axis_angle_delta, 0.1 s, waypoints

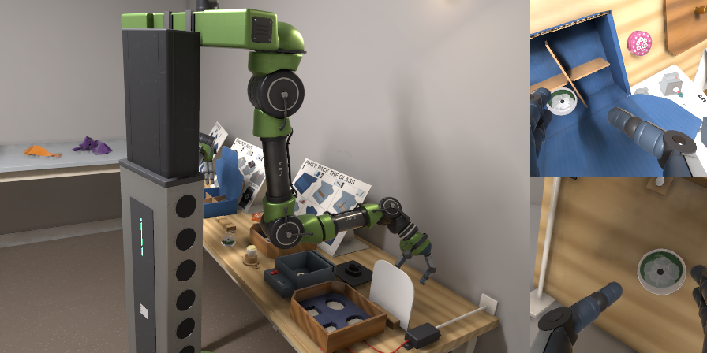R 467 -520 74, 8 -28 -96, -25 92 -29, 68, tips 0 -5 144, 12 78 144, -12 82 143. L 431 500 181, 37 29 -88, 52 72 46, 56, tips 0 -2 139, 12 -75 146, -12 -75 146. Base. Camera -672 -944 714, 68 67 -29, 71 -70 6

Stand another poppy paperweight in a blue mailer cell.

right position: 0.0 0.0 -3.6; rotation: -0.28 -0.81 0.51 0.1; gripper: 7.0; thumb: 0.0 0.0 0.0; index: 0.0 0.5 -0.1; middle: 0.0 0.1 -0.1
left position: 0.1 0.0 -0.1; rotation: 0.65 0.21 -0.73 0.3; gripper: 5.6; thumb: 0.0 -0.1 0.0; index: 0.0 0.0 0.0; middle: 0.0 0.0 0.0
base: 0.0 0.0 0.0
